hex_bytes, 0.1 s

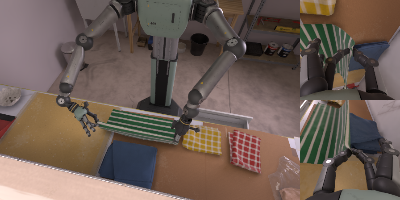R -311 975 569, 79 50 -36, -18 -36 -91, 0, tips 0 -5 144, 23 78 145, 0 7 148, -23 87 141. L 146 971 469, -25 95 -18, -21 -24 -95, 0, tips 0 10 146, 23 -78 145, 0 -6 148, -23 -78 145. Base. Camera 1979, 0 79 61, 100 -1 0

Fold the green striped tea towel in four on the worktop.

8017F57FF800800800FF48008008008008008008008008008008008008017F9801800800800FFB800800800800800800800800800800800800800800800
